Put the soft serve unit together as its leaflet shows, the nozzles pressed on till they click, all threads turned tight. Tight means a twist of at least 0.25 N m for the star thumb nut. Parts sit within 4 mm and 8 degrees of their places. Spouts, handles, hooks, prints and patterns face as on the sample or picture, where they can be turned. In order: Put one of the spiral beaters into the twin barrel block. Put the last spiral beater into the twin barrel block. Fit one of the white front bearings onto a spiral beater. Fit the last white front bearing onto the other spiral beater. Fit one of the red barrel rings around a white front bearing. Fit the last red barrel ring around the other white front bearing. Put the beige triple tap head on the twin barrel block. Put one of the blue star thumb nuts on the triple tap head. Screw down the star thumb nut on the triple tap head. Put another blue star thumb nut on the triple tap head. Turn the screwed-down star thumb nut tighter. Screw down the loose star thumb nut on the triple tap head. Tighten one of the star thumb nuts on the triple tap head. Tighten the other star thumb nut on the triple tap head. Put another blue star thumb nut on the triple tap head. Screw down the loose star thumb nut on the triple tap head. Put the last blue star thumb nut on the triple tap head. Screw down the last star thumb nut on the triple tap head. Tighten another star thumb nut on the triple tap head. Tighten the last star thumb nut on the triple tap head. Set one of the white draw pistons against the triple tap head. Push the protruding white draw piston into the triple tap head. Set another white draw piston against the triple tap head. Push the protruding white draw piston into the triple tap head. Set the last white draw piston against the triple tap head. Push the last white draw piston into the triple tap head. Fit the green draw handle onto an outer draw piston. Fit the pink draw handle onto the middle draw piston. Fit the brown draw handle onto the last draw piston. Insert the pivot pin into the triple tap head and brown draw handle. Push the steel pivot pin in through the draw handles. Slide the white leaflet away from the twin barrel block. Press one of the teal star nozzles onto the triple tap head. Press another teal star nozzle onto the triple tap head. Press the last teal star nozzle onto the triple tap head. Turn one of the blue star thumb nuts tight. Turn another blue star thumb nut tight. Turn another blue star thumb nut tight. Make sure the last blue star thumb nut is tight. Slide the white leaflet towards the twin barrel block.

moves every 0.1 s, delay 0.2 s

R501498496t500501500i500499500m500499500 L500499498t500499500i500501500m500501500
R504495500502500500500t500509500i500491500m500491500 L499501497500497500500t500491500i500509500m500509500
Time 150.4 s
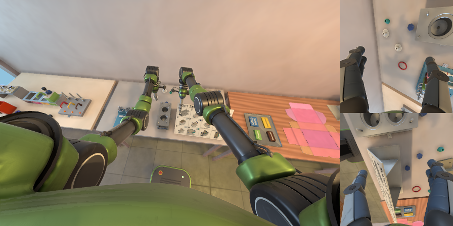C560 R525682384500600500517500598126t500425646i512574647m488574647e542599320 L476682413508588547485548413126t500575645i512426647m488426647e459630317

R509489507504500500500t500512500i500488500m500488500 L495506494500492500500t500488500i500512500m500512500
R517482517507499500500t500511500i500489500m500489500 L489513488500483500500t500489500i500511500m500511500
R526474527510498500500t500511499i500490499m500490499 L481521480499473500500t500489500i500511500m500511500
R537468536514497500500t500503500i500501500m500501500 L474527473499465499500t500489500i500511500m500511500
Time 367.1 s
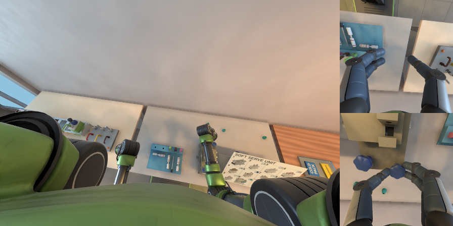C559 R572720316499600500400499501026t500479645i512522647m488522646e557655230 L435695288500600500401500517048t500533645i512468646m488468647e440636199

Rt500499500i500501500m500501500
R501501500500500500500t500498500i500502500m500503500
R500500500500500501500t500496500i500503500m500503500
R499500500500500502500t500493500i500506500m500506500
R497498500500500503500t500485500i500516499m500514500
R496497499500500504500t500479500i500522499m500521500
R495496499500500505500t500474500i500526499m500526500
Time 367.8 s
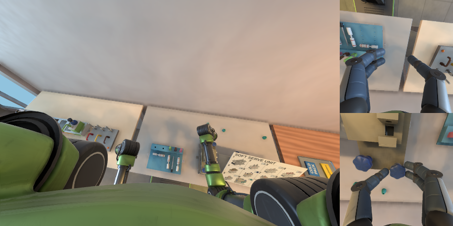C559 R571720316498600500400498501036t500474645i512527647m488527647e557655230 L435695288500600500401500517048t500533645i512468646m488468647e440636199

R494495499500500506500t500472500i500527500m500528500
R493494499500499507500t500471500i500522501m500528500
R492494500500499508500t500480500i500518500m500522499
R492494500500500509500t500486499i500514499
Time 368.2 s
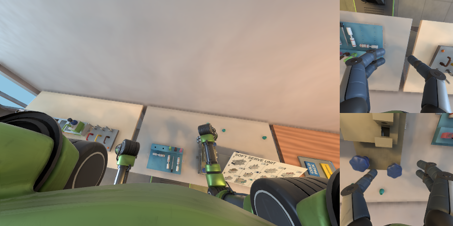C559 R570719316493600500400493501095t500444646i512556647m488556647e557655230 L435695288500600500401500517048t500533645i512468646m488468647e440636199

R492494500500500509500i500508499
R491493500500500510500m500501500
R491492500500500510500
R491493499500500510500
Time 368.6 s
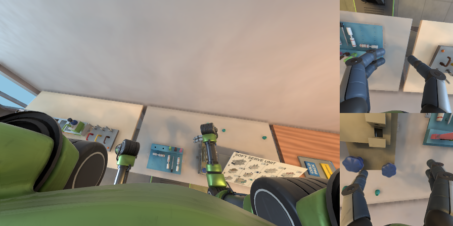C559 R567717316483599500401483500126t500426645i512572646m488573646e557655230 L435695288500600500401500517048t500533645i512468646m488468647e440636199

R491493500500500510500
R491493500500500509500
R491494500500500509500
hold
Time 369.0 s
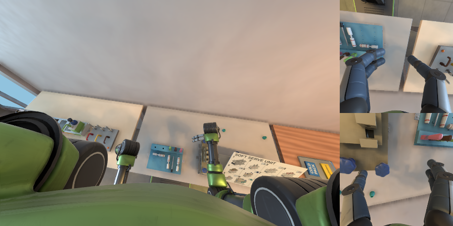C559 R564714316472596500404472500126t500425645i512573646m488573646e556655230 L435695288500600500401500517048t500533645i512468646m488468647e440636199

R497497499
hold
hold
hold
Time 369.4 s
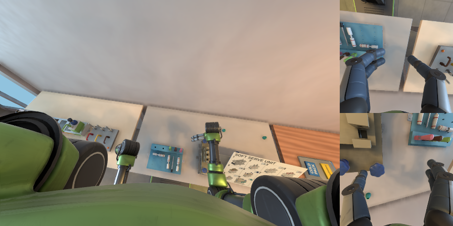C559 R562713316466594500406466500126t500425645i512573646m488573646e556655230 L435695288500600500401500517048t500533645i512468646m488468647e440636199

R492500489
R483501480
R473501480
R468500489
R469500506t500503501
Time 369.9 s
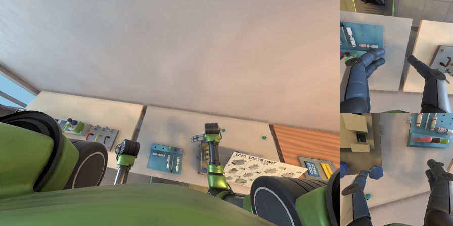C559 R560713314466594500406466500126t500425645i512573646m488573646e556655227 L435695288500600500401500517048t500533645i512468646m488468647e440636199

R475500522t500506503
R489500534t500507503
R504499540t500506503
R521501532t500499500
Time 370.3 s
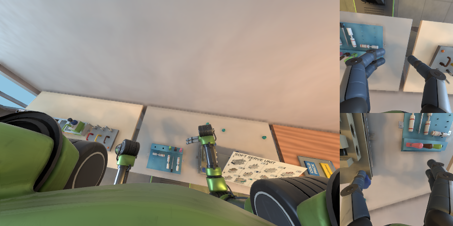C559 R550714312467594499406467503126t500423644i512573646m488573646e557655228 L435695288500600500401500517048t500533645i512468646m488468647e440636201

R533501514t500495498
R533501493t500492497
R526500476t500491497
R509500465t500491497
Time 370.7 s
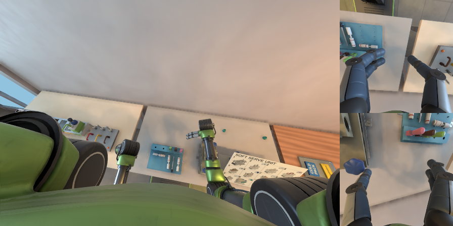C560 R554713320466594500406466501122t500433648i512573646m488573646e557655234 L435695287500600500401500517048t500533645i512468646m488468647e441636198

R493500465
R477500477
R469500493t500501500
R471500511t500503501
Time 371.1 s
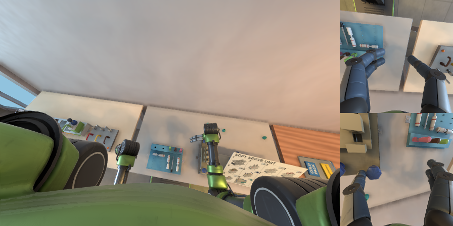C559 R558713313466594501406466500126t500422644i512573646m488573646e556655227 L435695288500600500401500517048t500533645i512468646m488468647e439636199

R479501525t500505502
R494500535t500507503
R510500540502497501500t500504501
R526501528t500497499
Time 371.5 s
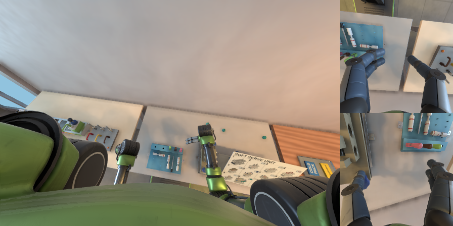C559 R550714312467594499406467503126t500423644i512573646m488573646e557655228 L435695288500600500401500517048t500533645i512468646m488468647e440636200

R534501510t500493497
R532501489t500491497
R523500473t500491496
R506500464t500493497
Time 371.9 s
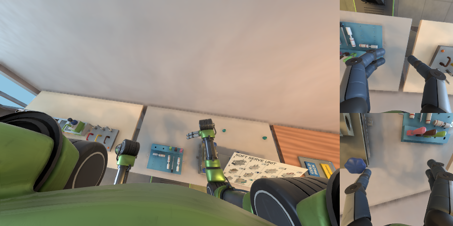C560 R555714320466594500406466501123t500432648i512573646m488573646e557655234 L435695287500600500401500517048t500533645i512468646m488468647e441636198

R489500466
R475500481t500499500
R469500498t500501501
R473500515t500503502
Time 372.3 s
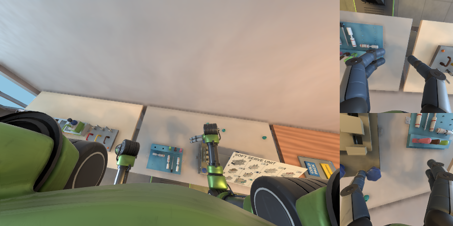C559 R558714313466594500406466500126t500422644i512573646m488573646e556654227 L435695288500600500401500517048t500533645i512468646m488468647e439636199

R482500528t500506503
R497499537t500507503
R513500539t500504502
R528501524
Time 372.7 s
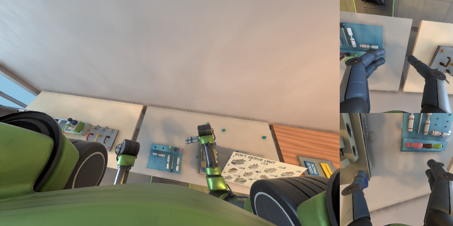C559 R550714313467594499406467503126t500424645i512573646m488573646e557655229 L435695288500600500401500517048t500533645i512468646m488468647e440636201

R535501505t500493497
R531501484t500491496
R520501470t500491496
R502500464t500493497
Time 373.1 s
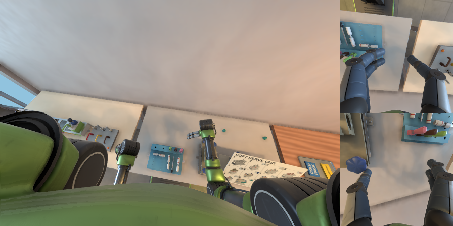C560 R555714320466594500406466500123t500432648i512573646m488573646e557655234 L435695287500600500401500517048t500533645i512468646m488468647e441636198

R485500469
R473500485
R469501499t500501501
R476500506t500504502
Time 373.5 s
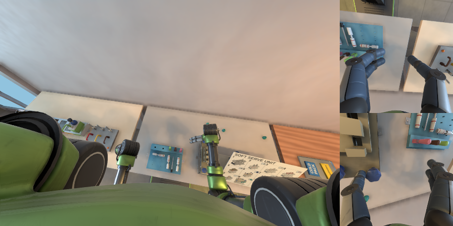C559 R557714313466594500406466500126t500422644i512573646m488573646e556654227 L435695288500600500401500517048t500533645i512468646m488468647e439636200

R485500508t500507503
Rt500507503
Rt500504502
Rt500502501
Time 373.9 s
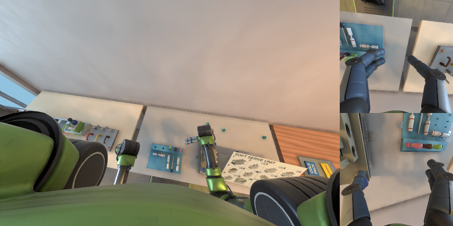C559 R550714312467594500406467502126t500423644i512573646m488573646e557654226 L435695288500600500401500517048t500533645i512468646m488468647e440636200

hold
hold
hold
Rt500498499
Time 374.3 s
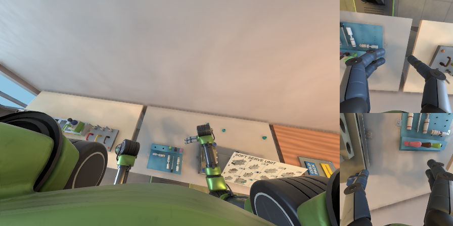C559 R549714312466594500406466501126t500428647i512573646m488573646e557654226 L435695288500600500401500517048t500533645i512468646m488468647e440636199

R498497498
R494493495t500497499
R493487492500502500500t500506499i500491500m500491500
R495483492501507499500t500511499i500487500m500488500
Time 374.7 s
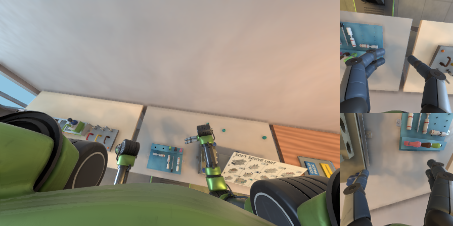C559 R549714312466594500406466500126t500428646i512573646m488573646e557654226 L435695288500600500401500517048t500533645i512468646m488468647e440636199

R506482498501513497500i500488500m500488500
R523484506501518495500t500511500i500488500m500489500
R540488515501522493500t500512500i500488500m500489500
R554493520500524492500t500512500i500488500m500489500
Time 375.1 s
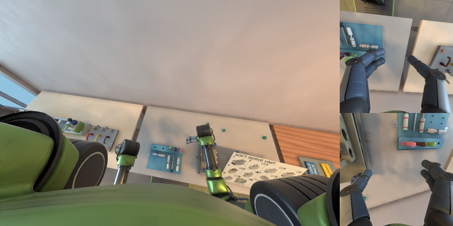C559 R549709311468595504406468508106t500437645i512560647m488561647e558654224 L435695288500600500401500517048t500533645i512468646m488468647e440636199

R562498520499526492500t500511500i500488500m500489500
R566502518498526492500t500512500i500488500m500489500
R567506513498527492500t500512500i500488500m500488500
R567510507497527492500t500512500i500488500m500488500
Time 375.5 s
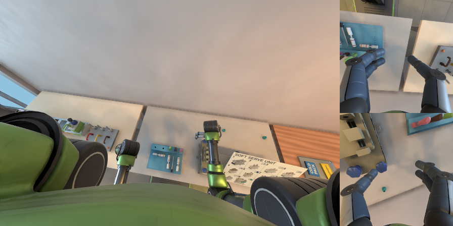C559 R565707317477597511409475533079t500451646i512546647m488548647e556655229 L435695288500600500401500517048t500533645i512468646m488468647e440636199

R567512501497527492500t500510500i500495500m500489500
R567514497496526492500t500505500i500495500m500495500
R567516491496526493500t500501500i500499500m500499500
R565518486496525494500t500508498i500492499m500494499
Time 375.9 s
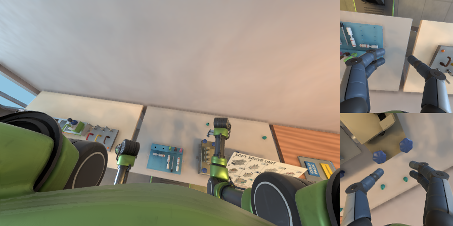C559 R587710319489599513421483559054t500464646i512535647m488535647e557655238 L435695288500600500401500517048t500533645i512468646m488468647e440636199

R564519482496524495500t500502500i500498500m500498500
R562521478496523496500t500508499i500494499m500494499
R561522475497522497500t500498500i500501500m500501500
R560523472497520498500t500498500m500501500
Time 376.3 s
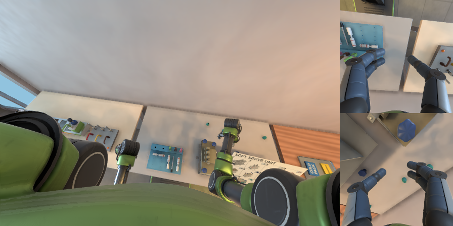C559 R608716315498599510440491579045t500469645i512531646m488532646e561654245 L435695288500600500401500517048t500533645i512468646m488468647e440636199

R558526470497519499500
R556528470497518500500t500498501
R553532472496518501500
R548537474496518501500
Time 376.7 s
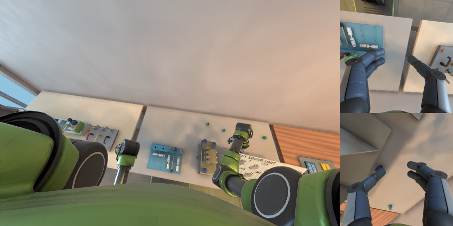C559 R628724306501600507459494591047t500467645i512531646m488532646e567653250 L435695288500600500401500517048t500533645i512468646m488468647e440636199

R537537479496516501500
R523532486496512501500
R511522493497508500500
R504513497
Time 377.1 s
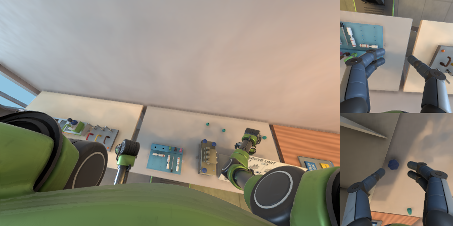C559 R642736298500600503477498597048t500467646i512532646m488532646e578650257 L435695288500600500401500517048t500533645i512468646m488468647e440636199

hold
hold
hold
hold
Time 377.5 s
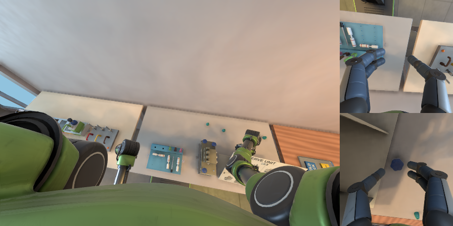C559 R644740297500600500482500598048t500467646i512532646m488532646e584647261 L435695288500600500401500517048t500533645i512468646m488468647e440636199

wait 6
R498499499
hold
hold
hold
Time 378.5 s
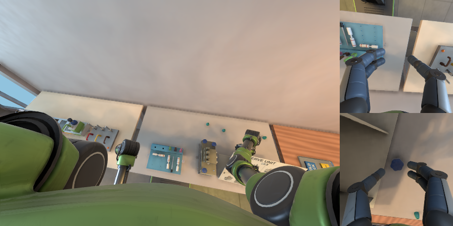C559 R644740297500600500482500598048t500467646i512532646m488532646e584647261 L435695288500600500401500517048t500533645i512468646m488468647e440636199

R500499500500501500500
hold
hold
R499504499
R499508500
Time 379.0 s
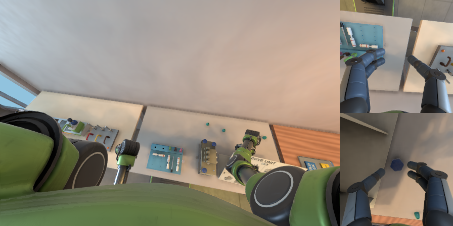C559 R644740297500600500483500599048t500467646i512532646m488532646e584647261 L435695288500600500401500517048t500533645i512468646m488468647e440636199

R499514500
R500517500
R499517500
R500515500
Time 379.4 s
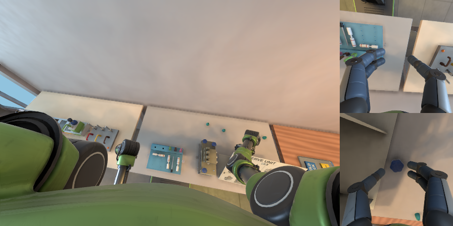C559 R644743297500600500483500599048t500467646i512532646m488532646e585647262 L435695288500600500401500517048t500533645i512468646m488468647e440636199

R499510499
hold
hold
Rt500505499i500497500m500496500
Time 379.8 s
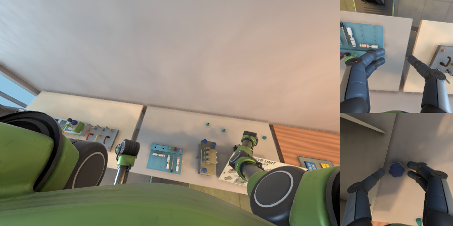C559 R644748297500600500483500599048t500467646i512532646m488532646e588644265 L435695288500600500401500517048t500533645i512468646m488468647e440636199

Rt500512499i500489500m500488500
Rt500512500
Rt500511500i500489500m500488500
Rt500501500i500499500m500499500
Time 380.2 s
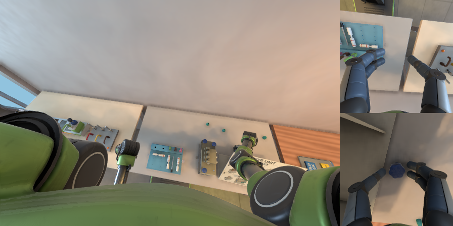C559 R644748297500600500483500599041t500471645i512529646m488529646e588644266 L435695288500600500401500517048t500533645i512468646m488468647e440636199

Rt500505498i500497499m500497499
Rt500510496i500493497m500494497
Rt500512495i500491497m500491497
Rt500512496i500490497m500490497
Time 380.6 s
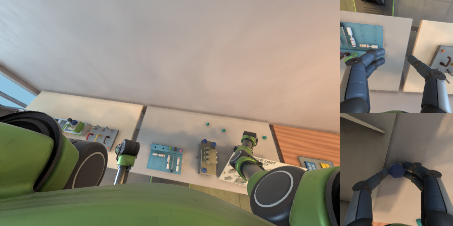C559 R644748297500600500483500599028t500477645i512523646m488522647e588644266 L435695288500600500401500517048t500533645i512468646m488468647e440636199

hold
hold
R499490500500499500500t500510497
R497480501500497500500
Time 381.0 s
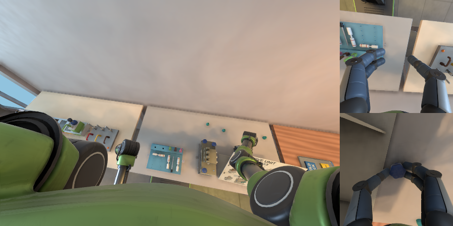C559 R644748297500600500483500599025t500479644i512522646m488521646e588644266 L435695288500600500401500517048t500533645i512468646m488468647e440636199

R485466505499492499500
R471454510499486498500
R452449516498481498500
R438448520497478498500
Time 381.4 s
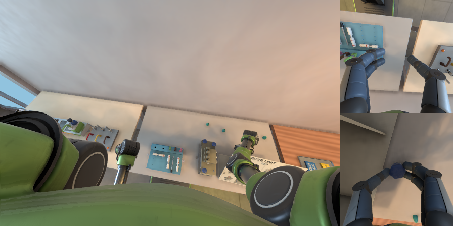C559 R642742298500600500478500598025t500479644i512522646m488521646e584647262 L435695288500600500401500517048t500533645i512468646m488468647e439636199

R428450521497474499500
R424452519498471500500
R423452512499466501500
R423451505500461502500
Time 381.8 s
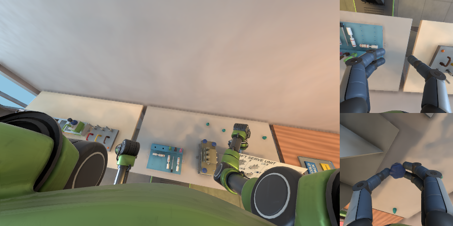C559 R624726305503600497455504589025t500479644i512522646m488521646e569653253 L435695288500600500401500517048t500533645i512468646m488468647e440636199

R424450495501458503500
R425450487501456503500
R427453483501457503500
R432457483500459503500
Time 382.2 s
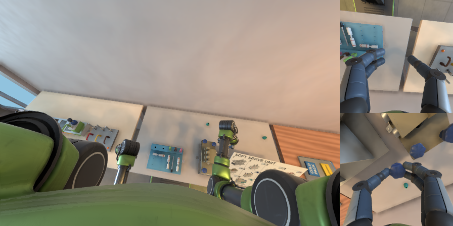C559 R599710306502600498423503563025t500479644i512522646m488521646e558655239 L435695288500600500401500517048t500533645i512468646m488468647e440636199

R445467486500467502500
R460476491500476502500
R476487495501486501500
hold
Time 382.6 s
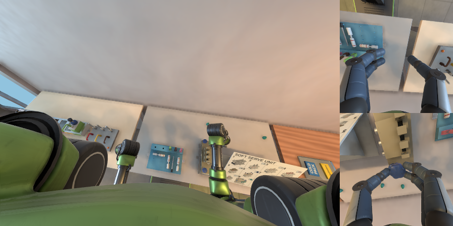C559 R579697302501600499403501526025t500479644i512522646m488521646e556654223 L435695288500600500401500517048t500533645i512468646m488468647e440636200

hold
R499499500500499501500
hold
hold
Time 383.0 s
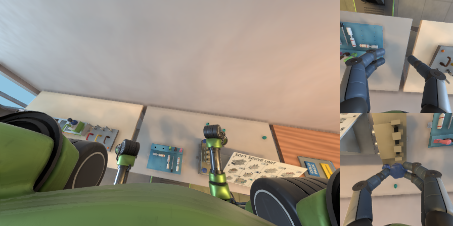C559 R575695301500600500402500518025t500479644i512522646m488521646e557653219 L435695288500600500401500517048t500533645i512468646m488468647e440636199

hold
B496500500
B485499500
B469498499
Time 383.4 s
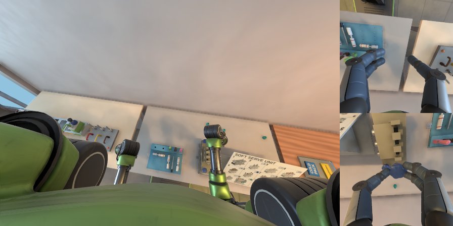C559 R575695301500600500401500517025t500479644i512522646m488521646e557653220 L435695288500600500401500517048t500533645i512468646m488468647e440636199

B456497499
B449497499
B450497499
B457497499
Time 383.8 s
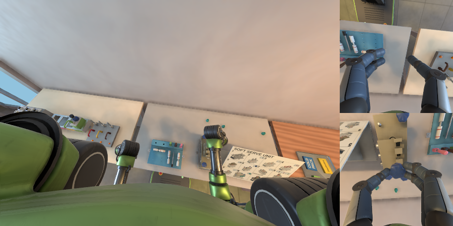C560 R574695299500600500401500517025t500479644i512522646m488521646e556653218 L435695286500600500401500517048t500533645i512468646m488468647e440635198

B471498500
B487499500
hold
hold
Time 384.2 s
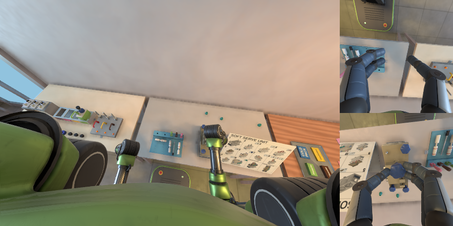C559 R575694304500600501401500517025t500479644i512522646m488521646e557654225 L435695290500600501401500517048t500533645i512468646m488468647e441636205

hold
hold
hold
hold
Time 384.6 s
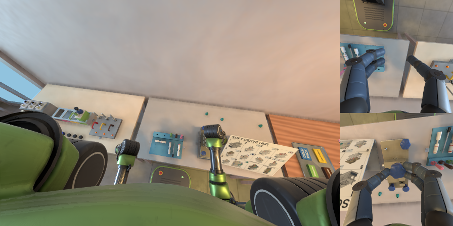C560 R574695300500600500401500517025t500479644i512522646m488521646e556653217 L435695287500600500401500517048t500533645i512468646m488468647e440636197

hold
hold
hold
hold
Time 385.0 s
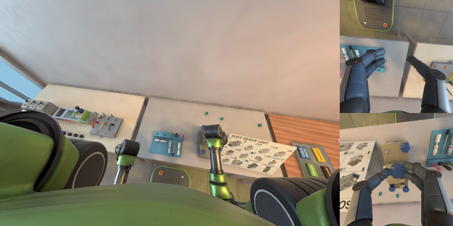C559 R575695302500600500401500517025t500479644i512522646m488521646e557654221 L435695288500600500401500517048t500533645i512468646m488468647e440636201

hold
hold
hold
R502504497500499500500
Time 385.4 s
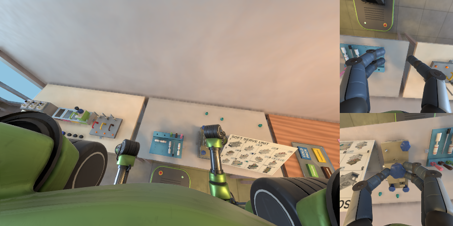C560 R575695301500600500401500517025t500479644i512522646m488521646e556653219 L435695288500600500401500517048t500533645i512468646m488468647e440636199

R505511495500497500500
R511523490500494500500
R516534485500491500500
R519542482500489500500
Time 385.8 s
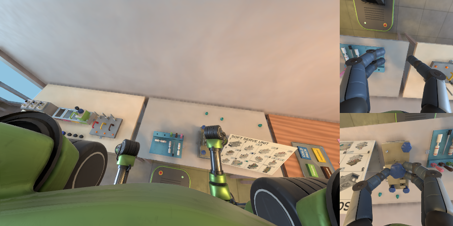C559 R576697301500600500401500516025t500479644i512522646m488521646e556653219 L435695288500600500401500517048t500533645i512468646m488468647e440636199

R520544481500489499500
R515536485501491499500
R509526491501494500500
R504516496
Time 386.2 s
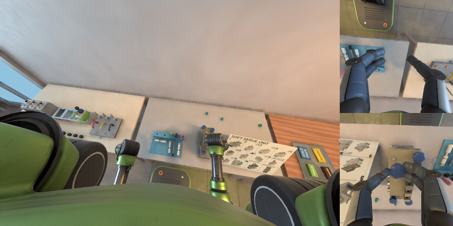C559 R581710295500600499400500504025t500479644i512522646m488521646e554652212 L435695288500600500401500517048t500533645i512468646m488468647e440636200

R502508499500498500500
hold
R500501500
hold
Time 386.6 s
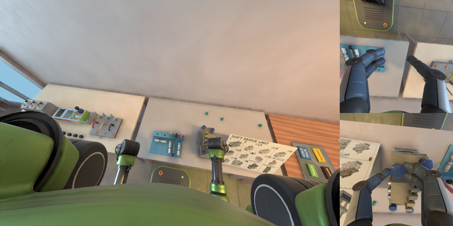C559 R583715294500600500400500500025t500479644i512522646m488521646e553651209 L435695288500600500401500517048t500533645i512468646m488468647e440636199

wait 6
R501500500
Rt500510498i500489497
hold
hold
hold
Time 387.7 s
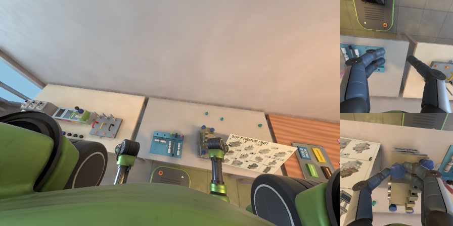C559 R583715294500600500400500500025t500479644i512522646m488520646e552651209 L435695288500600500401500517048t500533645i512468646m488468647e440636199

hold
R501502502
R501505503499500500500
R501508503
